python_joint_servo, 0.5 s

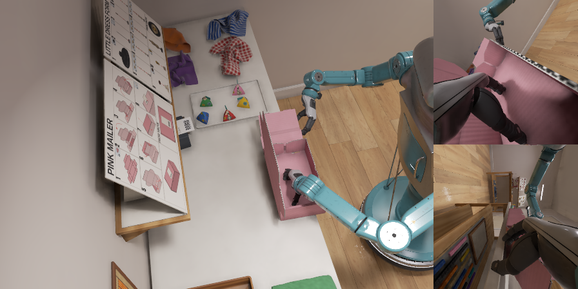R joints 17 37 5 111 93 -67 -104, 524 -240 784, 70 31 -65, -19 95 25, 50, tips 15 14 125, 21 79 125, 5 79 125. L joints 86 28 -73 83 86 -56 -47, 615 45 794, 28 -2 -96, 0 100 -2, 96, tips 13 11 123, 19 -101 125, 4 -101 125. Torso joints 158. Base. Camera 821 822 2213, 3 -59 -80, -98 12 -12
right.servo_j([0.303, 0.645, 0.090, 1.939, 1.620, -1.165, -1.814])
right.gripper.move(0.050)
right.move_thumb(0.015, 0.014, 0.125)
right.move_index(0.021, 0.079, 0.125)
right.move_middle(0.005, 0.079, 0.125)
left.servo_j([1.507, 0.481, -1.279, 1.444, 1.509, -0.984, -0.826])
left.gripper.move(0.096)
left.move_thumb(0.013, 0.011, 0.123)
left.move_index(0.019, -0.101, 0.125)
left.move_middle(0.004, -0.101, 0.125)
torso.move(0.158)
base.move(0.000, 0.000, 0.000)

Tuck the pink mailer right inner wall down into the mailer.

right.servo_j([0.742, 0.576, -0.085, 1.542, 1.910, -1.441, -1.838])
right.move_middle(0.003, 0.080, 0.126)
left.servo_j([1.492, 0.479, -1.284, 1.426, 1.516, -0.982, -0.850])
left.gripper.move(0.082)
left.move_thumb(0.015, 0.008, 0.124)
left.move_index(0.021, -0.101, 0.125)
